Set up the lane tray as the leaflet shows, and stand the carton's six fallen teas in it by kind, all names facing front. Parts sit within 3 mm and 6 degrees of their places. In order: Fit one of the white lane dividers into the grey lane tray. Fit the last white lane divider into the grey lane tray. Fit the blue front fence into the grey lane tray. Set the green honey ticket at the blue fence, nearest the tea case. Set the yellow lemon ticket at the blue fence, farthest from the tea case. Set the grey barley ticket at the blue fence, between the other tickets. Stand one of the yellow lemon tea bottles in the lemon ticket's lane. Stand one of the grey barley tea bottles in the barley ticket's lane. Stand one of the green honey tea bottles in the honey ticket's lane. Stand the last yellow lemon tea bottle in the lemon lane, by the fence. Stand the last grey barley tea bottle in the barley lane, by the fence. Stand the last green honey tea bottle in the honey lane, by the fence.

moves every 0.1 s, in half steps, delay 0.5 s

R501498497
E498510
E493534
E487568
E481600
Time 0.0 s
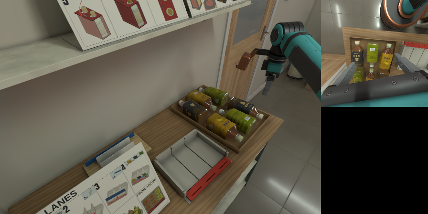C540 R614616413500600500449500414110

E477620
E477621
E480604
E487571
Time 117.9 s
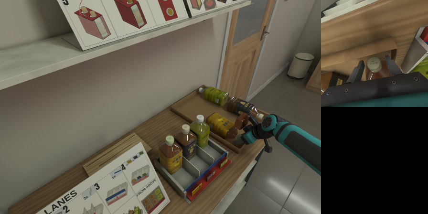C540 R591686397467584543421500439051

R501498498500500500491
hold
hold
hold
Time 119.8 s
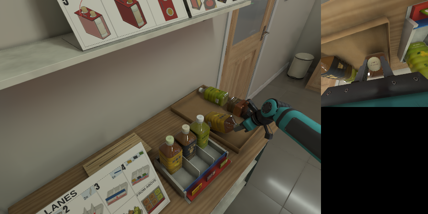C540 R587665403468584543421500439034

R434456583508500506500
R434468583508500506500
R437480578508500506500
R442488572508500506500
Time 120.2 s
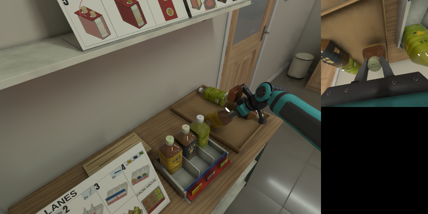C540 R578651414467583544421500439034

R453486557
R463476545
R477444527505500504500
R486408515
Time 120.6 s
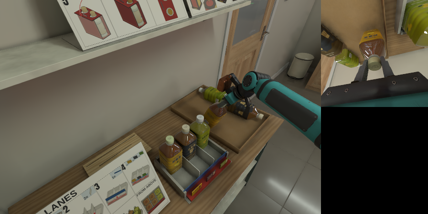C540 R568646428465581547421501439034

R496380505
R500370500503500502500
R502388497
R501416496
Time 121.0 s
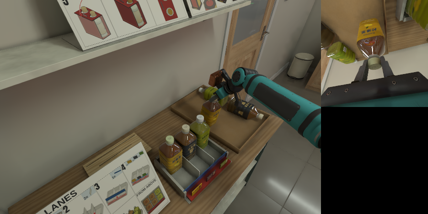C540 R561644437464580548421500439033

R501448496
hold
hold
hold
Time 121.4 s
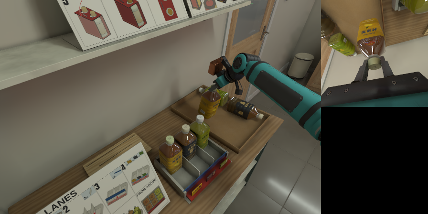C540 R560626438463579549421500439033

hold
hold
hold
R502490494
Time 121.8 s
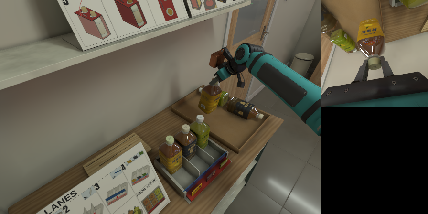C540 R560620438463579549421500439033

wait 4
R505492481
R511492463500498500500
R522494426498498499500
R530494395495498496500
R540498364494498495500
R545496348492496494500
R549498337491496493500
